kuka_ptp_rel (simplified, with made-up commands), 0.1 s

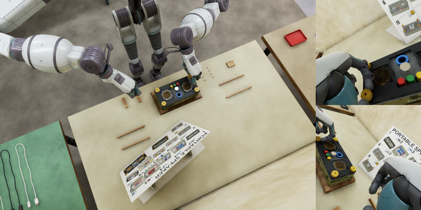R joints 43 79 -54 139 54 -54 31, 438 -238 193, -1 0 -100, 83 55 0, 15, tips 24 34 133, 26 83 135, 9 55 92. L joints 18 31 -44 134 -4 -102 63, 453 102 74, 2 2 -100, -97 -25 -2, 3, tips 14 -41 132, 38 -73 135, 9 -55 90. Torso joints 568. Base. Camera 861 -262 1185, -29 12 -95, 41 91 -1

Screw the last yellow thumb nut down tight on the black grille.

R: GRIP(14.3)
L: GRIP(0.0)
L: SET_thumb({thumb_x -2.7, thumb_y 6.0, thumb_z 1.0})
L: SET_index({index_x 3.9, index_y -4.1, index_z 1.8})
